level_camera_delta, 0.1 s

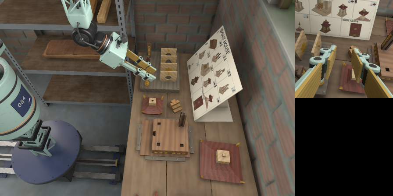R -2 743 687, 75 66 -5, -6 0 -100, 38. Camera 941, -2 81 59, 100 2 0

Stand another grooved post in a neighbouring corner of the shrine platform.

R474501548500500501500
